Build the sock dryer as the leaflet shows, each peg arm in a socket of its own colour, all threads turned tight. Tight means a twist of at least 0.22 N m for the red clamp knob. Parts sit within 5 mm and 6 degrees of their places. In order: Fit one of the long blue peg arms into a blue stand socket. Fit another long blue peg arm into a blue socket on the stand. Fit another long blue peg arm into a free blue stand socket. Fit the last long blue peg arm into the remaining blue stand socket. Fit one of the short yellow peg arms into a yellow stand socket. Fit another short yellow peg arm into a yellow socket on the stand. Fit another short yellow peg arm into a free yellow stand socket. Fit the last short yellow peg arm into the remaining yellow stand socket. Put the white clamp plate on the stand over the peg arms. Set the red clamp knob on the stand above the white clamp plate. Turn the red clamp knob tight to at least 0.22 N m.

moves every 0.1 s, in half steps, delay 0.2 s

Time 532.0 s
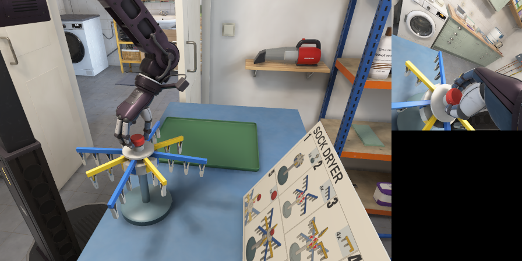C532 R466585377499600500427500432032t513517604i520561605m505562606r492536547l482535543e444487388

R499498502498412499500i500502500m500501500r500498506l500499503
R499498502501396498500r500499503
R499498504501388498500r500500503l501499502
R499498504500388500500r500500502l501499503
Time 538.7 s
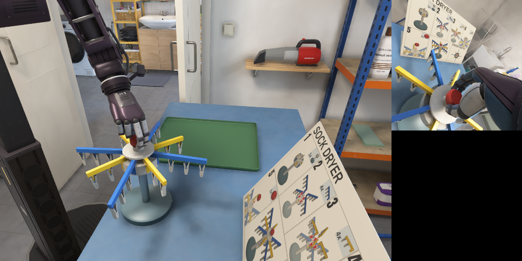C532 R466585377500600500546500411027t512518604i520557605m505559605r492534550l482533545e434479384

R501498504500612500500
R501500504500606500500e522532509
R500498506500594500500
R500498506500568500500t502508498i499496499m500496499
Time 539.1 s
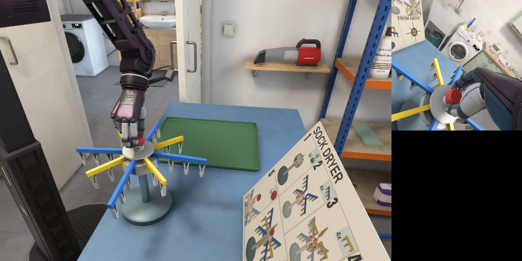C532 R466585377500600500471500404027t512519604i520558605m505559605r492535548l482534544e440483387

Rt500499500i500499500m500499500
Rt500497500i500502500m500502500
R501498504500498500500t500495500i500503500m500503500
R501500504500482500500t500494500i500506500m500505500r500500502l500500501
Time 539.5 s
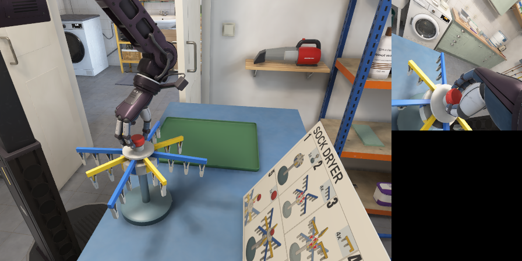C532 R466585377500600500430500429028t512519604i520559605m505560605r492535548l482534544e443487388

R499500504500454500500t500496500i499506500m500505500r500499503l500499503
R499498502500424500500i500504500l500499502
R499498502500402500500i500501500m501501500l500499505
R497498501500392500500t500501500r500500502
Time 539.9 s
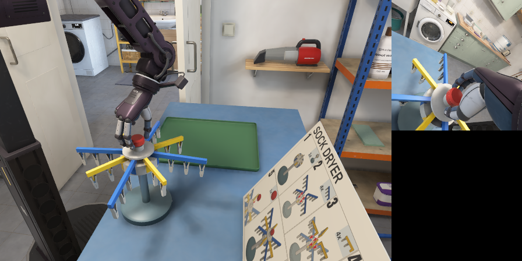C532 R466585377500600500441500420039t512513604i520565606m505565606r492534550l482534545e442486388

R497498503500388500500i500499500
R499498504500388500500m500499500r500500502e473476487
R501500504500388500500r500500502
R499500502501388498500
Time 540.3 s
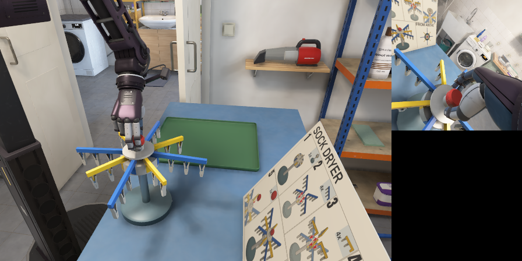C532 R466585377500600500508500400040t512513604i520566606m506566606r492534552l482533549e439480387

R499498502501388498500r500500502
R499498502500394500500e425502464
R497498501500406500500
R496500501500434500500t500505500i500494500m500494500
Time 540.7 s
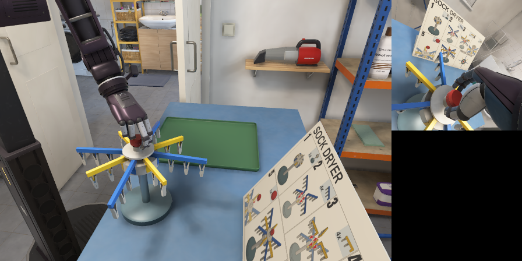C532 R466585377500600500575500434039t512514604i520565606m505565606r492534554l482533550e432477383

R496500501500468500500
Ri500494500m500494500
Rt500504500i500494500m500494500
R501498503t500499500i500494500m500499500
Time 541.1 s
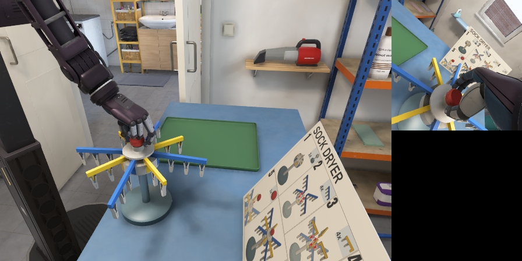C532 R465585377500600499597500477032t512517604i520561606m505561606r492534555l482533550e419479377

Rt501500500i500498499m500498499
Rt501507499i499497499m500496498
Rt501514497i499495498m500493497r500500498l501500498
Rm500494498
Ri499493498m500494498r500500497
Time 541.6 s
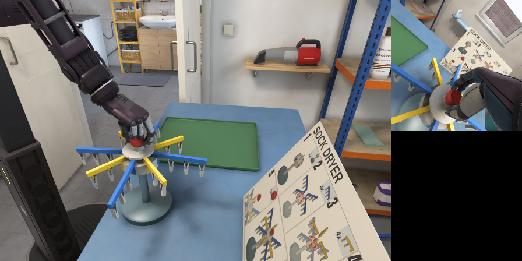C532 R466585377500600500597500477030t512516605i520558605m505559605r492534555l482533550e419479377

Rl501500498
R501498503500516500500r500500498
R501498503500546500500i499494499r500500498l500500498
R503498503500576500500
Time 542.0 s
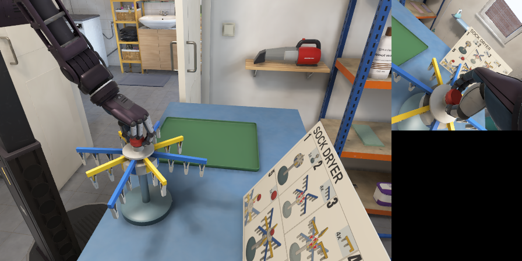C532 R466585377500600500597500477027t512518604i520557605m505558605r492534552l483533547e419479377

R501498503498596499500t502513497m500493498r500500498l500500498
R499498504498606499500t502515497i499493498r500500498
R499498504498612499500t503517496m499492498l500501498
R499498504500614500500t504518496i499493498r500501498
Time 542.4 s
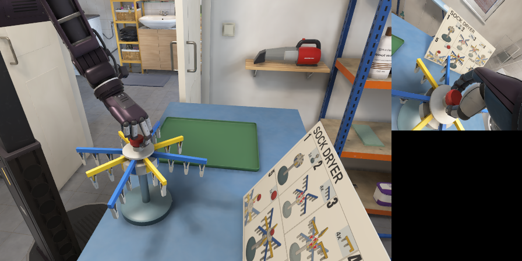C532 R466585377500600500578500437028t511517604i520556605m506558605r492533550l482533545e429478381

R499498504500614500500
R499498504500614500500m500492497l500501499
R501498504499612502500
R501498504500606500500i498492498r499501499e522534509
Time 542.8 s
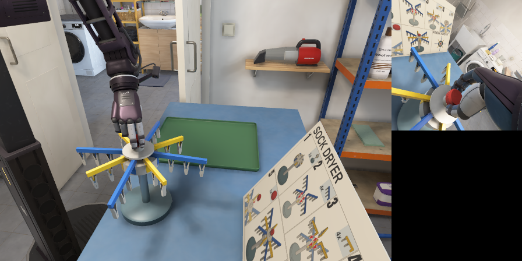C532 R466585377500600500512500401027t512518604i520557605m505558606r492534548l482534543e437481385

R500498506500594500500
R500498506500566500500t501508499i499496499m500496499
R503498505500534500500t500499500i500499500m500499500r501499501
Rt500497500i500502500m500502500
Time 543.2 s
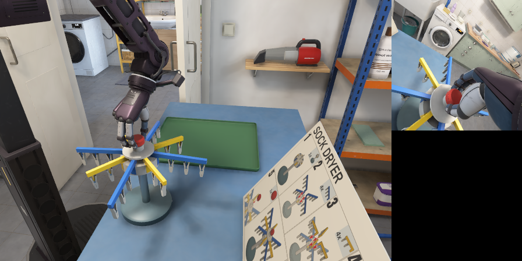C532 R466585377500600500443500418027t512519604i520558605m505559606r492535547l482535543e442486387

R501498504500498500500t500495500i500503500m500503500
R501500504500480500500t500494500i500507499m500506499r500500502l500500501
R501500504500452500500t500497500r499500502l500499504
R499498502500424500500r499500504
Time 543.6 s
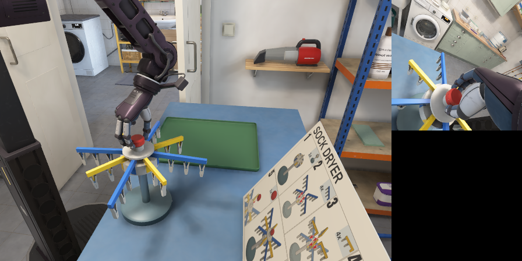C532 R466585377499600500432500427032t512516604i520561606m505561606r493534548l482535543e443487388

R497498501500404500500i500501500m500501500l500499502
R497498501501392498500m500499500l501498503
R499498504501388498500m500499500r500500502
R499498504500388500500
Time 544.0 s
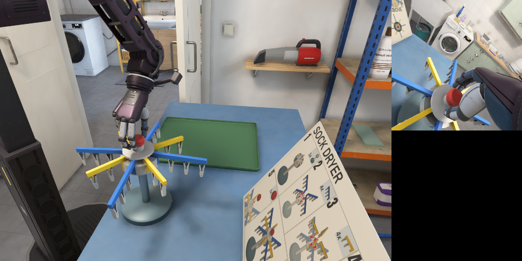C532 R466585377499600500472500404041t512513604i520566605m505566605r492534552l482534546e441484387

R499498504500388500500r500500502l500500501e469480486
R499498502500388500500r500500502
R499498502501388498500
R499498502501394498500l500501501e423502463
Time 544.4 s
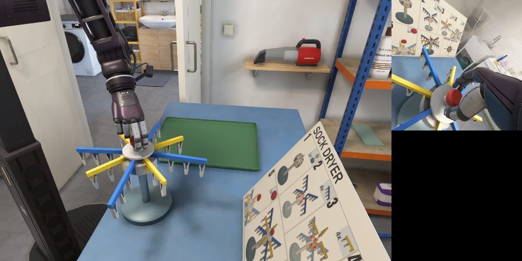C532 R466585377499600500547500412040t512513604i520566605m505565605r492534554l482532549e436478385

R497500501500406500500e406516458
R496500499500434500500t500505500i500495500m500495500
R496500499500468500500
Rt500505500m500495500
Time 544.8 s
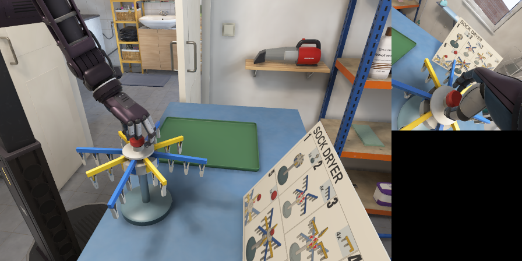C532 R466585377500600500594500466040t512513604i520566605m505565605r492534555l482533550e423478379

Rt500504500i500496500m500495500
Rt500499500i500496500m500495500
Ri500496500m501500500
Ri499496500m500501500
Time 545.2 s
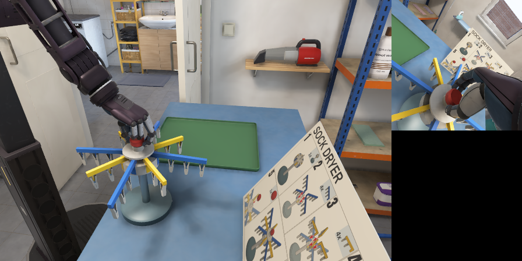C532 R466585377500600500598500479031t512517605i520560605m505560605r492534555l482533550e418480377

Rt501504499i499500500m500498499
Rt501510498i499497499m500494498r500500499l500500499
Rt501511498r500500497l501500498
Rt501509499m500495499
Rt501510498i499496499l501500498
Rt501511498i499495499m499494498r500500498l500500498
R499500504r500500498l500500498
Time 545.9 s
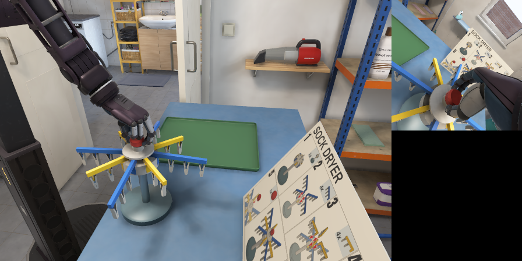C532 R466585377500600500598500479028t512518604i520558605m505558605r492534553l483533548e417480376

Rr500500498l500500498
Rr500500498l500500498
hold
R499498504500506500500t501511498r500500498l500501498
R501498504500530500500
R501498503500560500500
R501498503500588500500r500501499l500501499
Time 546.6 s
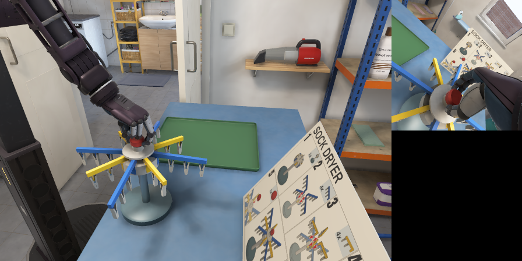C532 R466585377500600500598500478028t512518604i520558605m505558605r492533549l482533545e418480377

R499500502498604499500t501512498
R499500504497610501500t501514497i500494499m500493498
R499500504499612502500t502516497m500492498r499501499
R499500504500612500500t502516496i499493498
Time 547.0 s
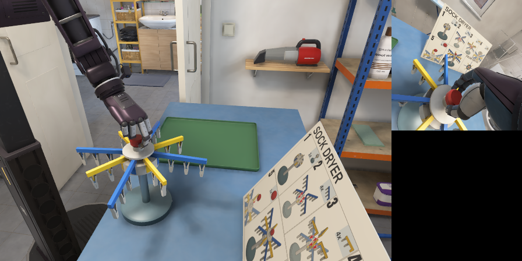C532 R466585377500600500573500431028t511518604i520557605m505558605r492534548l482535543e429478381

R499500504498614499500m500491497
R499500504500612500500r500501500
R499500504500610500500
R500500506500598500500
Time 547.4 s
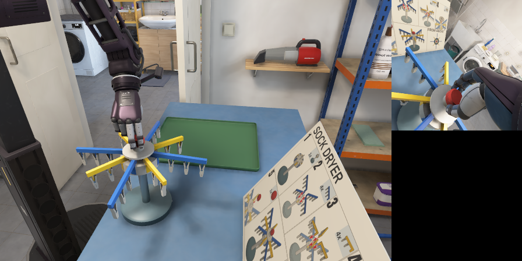C532 R466585377500600500504500400027t511518604i520557605m505558605r491535547l482535543e438482385

R500500506500584500500t502511498i499494499m500493498
R500498506500548500500t501504500i500498500m500498500
Rt500499500i500501500m500501500
Rt500496500i500503500m500503500
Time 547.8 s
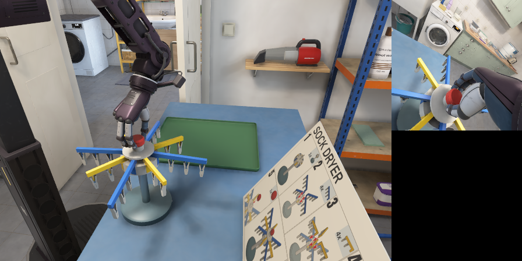C532 R466585376500600500440500420027t511519604i520558605m505558605r491536547l482535543e442487388

R501500504500492500500t500495500i500504500m500504500
R499500504500468500500t500495500i499505500m500506499r500499503l500500502
R499500502500438500500t501498500i499505500l500499503e486488491
R499498502500412500500i499503500m500502500r500497504l501498505
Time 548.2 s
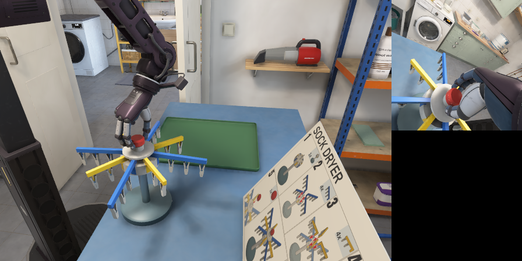C532 R466585377500600500435500424034t511516604i521561605m505562606r491536547l482535543e443487388

R499498502500396500500i500501500r500499505l500499503
R497498501500390500500l500500503
R499498504500388500500l500500501e471474487
R499498504500388500500r500500502l501499502
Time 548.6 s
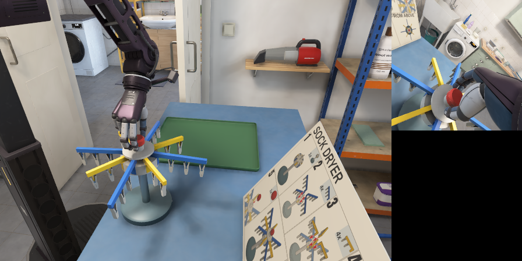C532 R466585377500600500483500401040t512514604i520566605m505566605r492533552l482533547e440483386

R499500504500388500500l500500501
R497498501502386501500r500500501l500500501
R499498502503390499500
R497498501501402498500
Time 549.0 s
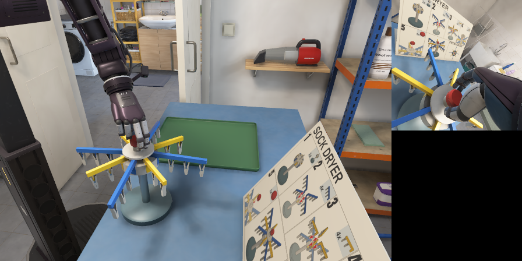C532 R466585377500600499558500418040t512514604i520566605m505566606r492533555l482533549e434479384

R496500501500418500500t500505500i500495500m500494500
R496500501500450500500
Ri500495500m500494499
Rt500504500i500495500m500494499
